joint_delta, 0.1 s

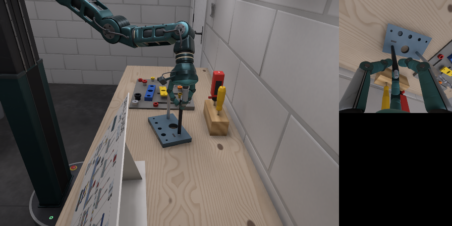R joints 25 52 49 -29 -83 -120, 590 -275 160, 0 11 -99, -8 99 11, 16, tips 0 -17 152, 14 8 151, -13 8 152. Torso joints 791. Base. Camera 499 -1008 547, 6 86 -51, 100 -4 4

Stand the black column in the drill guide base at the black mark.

R530539428639585247501t500501500i500500500m500500500 B500500500
